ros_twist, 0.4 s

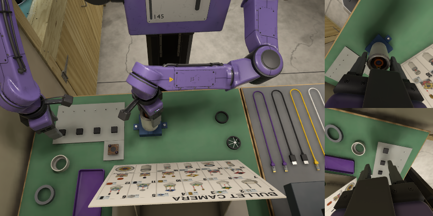R 440 -405 121, 0 0 -100, -93 -36 0, 50. L 404 -111 98, 0 0 -100, 83 56 0, 67. Base. Camera 746 -87 796, -46 3 -89, 6 100 0

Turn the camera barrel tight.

right_twist: {linear: {x: 0.000, y: 0.000, z: 0.000}, angular: {x: 0.00, y: 0.00, z: 0.00}}
right_gripper: {position: 0.050}
left_twist: {linear: {x: 0.000, y: 0.000, z: 0.000}, angular: {x: 0.00, y: 0.00, z: 2.20}}
left_gripper: {position: 0.067}
cmd_vel: {linear: {x: 0.000, y: 0.000}, angular: {z: 0.000}}
